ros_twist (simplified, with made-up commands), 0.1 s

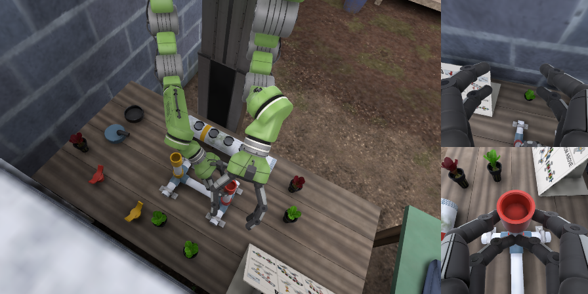R 450 280 980, 2 73 -68, 100 -3 0, 36, tips 19 -23 147, 18 28 147, -18 7 141, -18 -5 141. L 605 348 1248, 78 12 -62, 15 -99 0, 66, tips 18 41 147, 18 -41 147, -18 -41 146, -18 41 147. Base. Camera 771 351 1825, -46 -17 -87, -47 88 8

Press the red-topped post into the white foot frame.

right_twist: {linear: {x: 0.000, y: 0.000, z: -0.031}, angular: {x: 0.00, y: 0.00, z: 0.00}}
right_gripper: {position: 0.021}
right_thumb: {thumb_x: 0.000, thumb_y: 0.000, thumb_z: 0.000}
right_index: {index_x: 0.000, index_y: 0.000, index_z: 0.000}
right_middle: {middle_x: 0.000, middle_y: 0.000, middle_z: 0.000}
right_ring: {ring_x: 0.000, ring_y: 0.000, ring_z: 0.000}
left_twist: {linear: {x: 0.000, y: 0.000, z: 0.000}, angular: {x: 0.00, y: 0.00, z: 0.00}}
left_gripper: {position: 0.066}
left_thumb: {thumb_x: 0.000, thumb_y: 0.000, thumb_z: 0.000}
left_index: {index_x: 0.000, index_y: 0.000, index_z: 0.000}
left_middle: {middle_x: 0.000, middle_y: 0.000, middle_z: 0.000}
left_ring: {ring_x: 0.000, ring_y: 0.000, ring_z: 0.000}
cmd_vel: {linear: {x: 0.000, y: 0.000}, angular: {z: 0.00}}
